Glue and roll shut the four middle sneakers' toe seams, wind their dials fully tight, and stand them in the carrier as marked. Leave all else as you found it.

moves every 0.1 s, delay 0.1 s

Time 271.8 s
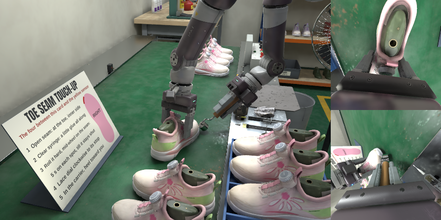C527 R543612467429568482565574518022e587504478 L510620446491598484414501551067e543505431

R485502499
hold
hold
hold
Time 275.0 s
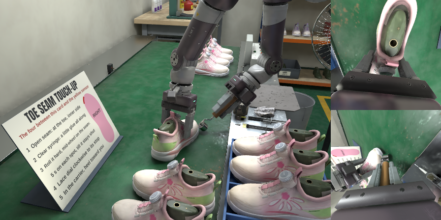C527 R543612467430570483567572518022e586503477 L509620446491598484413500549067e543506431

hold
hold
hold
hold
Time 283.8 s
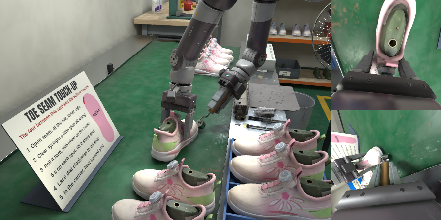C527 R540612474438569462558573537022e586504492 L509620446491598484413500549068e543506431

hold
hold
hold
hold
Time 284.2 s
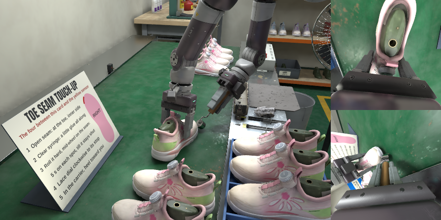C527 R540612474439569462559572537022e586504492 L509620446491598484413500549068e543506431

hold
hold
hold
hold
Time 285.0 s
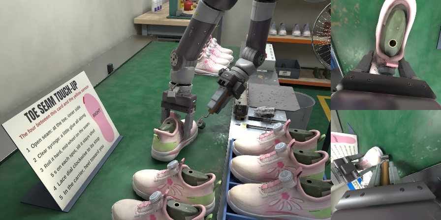C527 R540612474439569462559572537022e586504492 L509620446491598484413500549068e543506431

hold
hold
hold
hold
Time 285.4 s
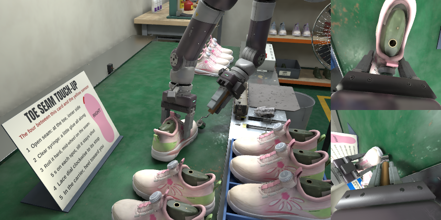C527 R540612474439570462559572537022e586504492 L509620446491598484413500549068e543506431

hold
hold
hold
hold
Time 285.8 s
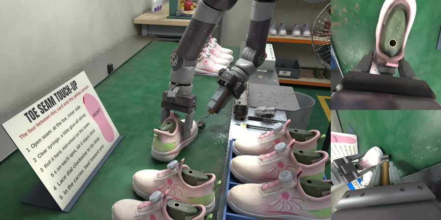C527 R540612474439570462559572537022e586504492 L509620446491598484413500549068e543506431

hold
hold
hold
hold
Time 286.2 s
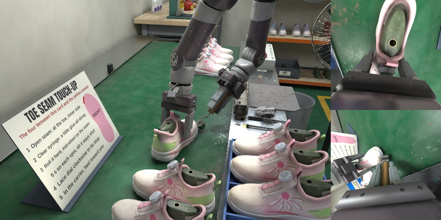C527 R540612474439570462559572537022e586504492 L509620446491598484413500549068e543506431

hold
R482503495
hold
hold
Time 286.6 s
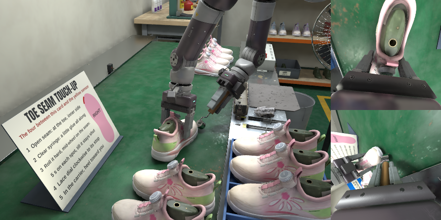C527 R540612474439570462559572537022e586504491 L509620446491598484413500549068e543506431

R483504495
hold
hold
R482503495
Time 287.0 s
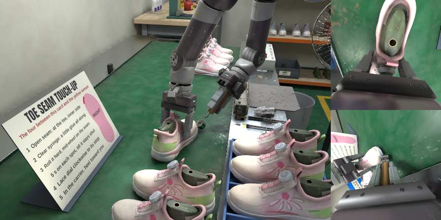C527 R540612473439569462559572537022e586504491 L509620446491598484413500549068e543506431

hold
hold
R483504495
hold
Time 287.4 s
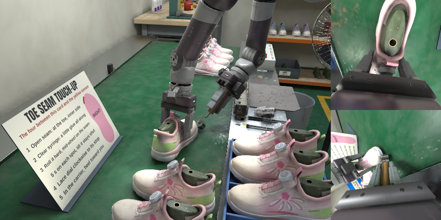C527 R540612473439570462559572537022e586504491 L509620446491598484413500548068e543506431

hold
hold
R482503495
hold
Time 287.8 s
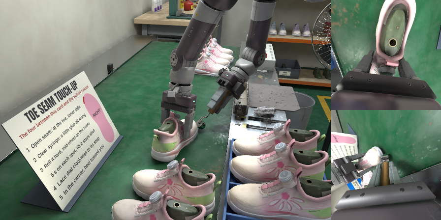C527 R540612473439570462559572537022e586504491 L509620446491598484413500548068e543506431

hold
R483504495
hold
hold
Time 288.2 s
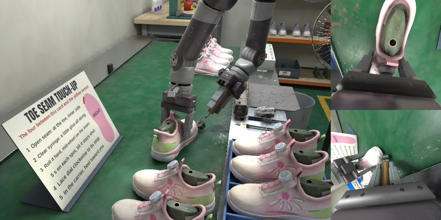C527 R540612473439570462559572537022e586504491 L509620446491598484412500548068e543506431

hold
R482503495
hold
hold
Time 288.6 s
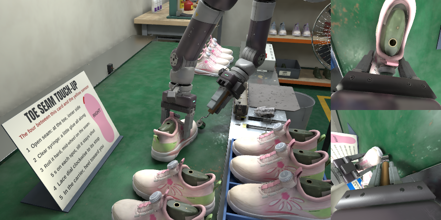C527 R539612473439570462559572537022e586504491 L509620446491598484412500548068e543506431

R483504495
hold
hold
hold
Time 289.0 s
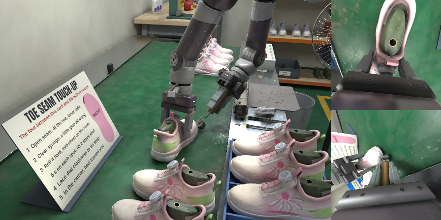C527 R539612473439570462559572537022e586504491 L509620446491598484412500548068e543506431

hold
R482504495
hold
hold
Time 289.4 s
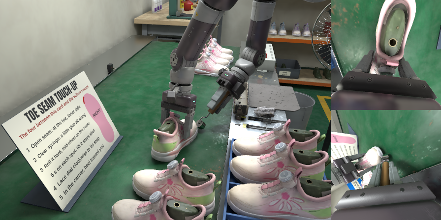C527 R539612473439570462559572537022e586504491 L509620446491598484412500548068e543506431

R483504495
hold
hold
R487503498
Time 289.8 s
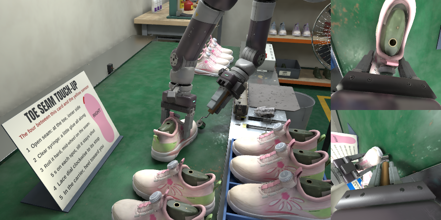C527 R539612473439570462559572537022e586504491 L509620446491598484412500548068e543506431

R493501501
R501499503499502504500
R509497503500504504500
R516496495500508502500
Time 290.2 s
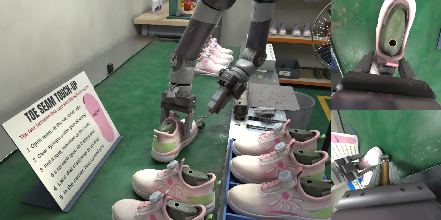C527 R540612474436567462557574536022e588504492 L509620446492598485413500549068e543505431

R517495486499511500500
R515495480499513500500
R513496479500513500500
R511497483500511500500
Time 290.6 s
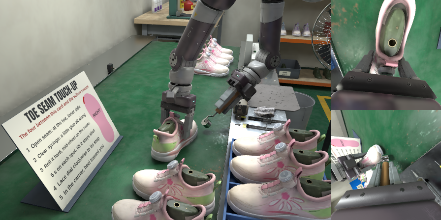C527 R547610468430567473561575526022e589502482 L509620446492598485413500549068e543505431

R508498489500508500500
R504499495
hold
hold
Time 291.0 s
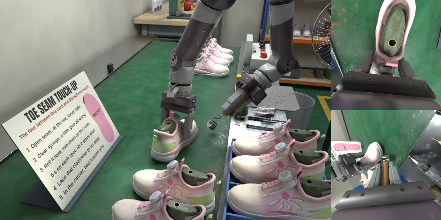C527 R550609464428567481564574520022e590501476 L509620446492598485413500549068e543505431

hold
hold
hold
hold
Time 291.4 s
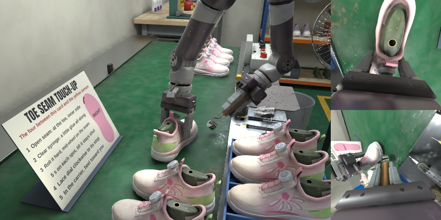C527 R550609464428567480564574520022e590501477 L509620446492598485413500549068e543505431

hold
R497503502500502500500
R492505504500505500500
R487507506501507500500
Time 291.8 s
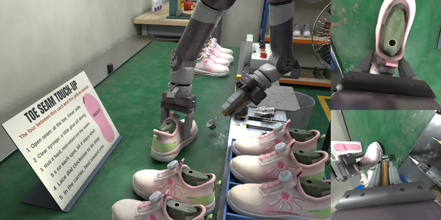C527 R549610464428567482564574519022e589502476 L509620446492598485413500550068e543505431

R485508506502507500500
R486507504501505500500
R487504502
R489502500
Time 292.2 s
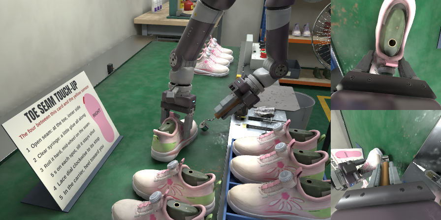C527 R543612466426567489565574515022e587505473 L509620446492598485413500550068e543505431

R487503499500500500500
R485503499
R483503499
hold
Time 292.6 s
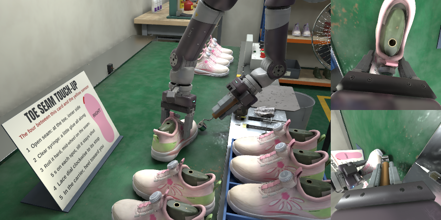C527 R542612466427568490566573514022e587504472 L509620446491598484413500549068e543506431

hold
hold
R489502500
R495501500
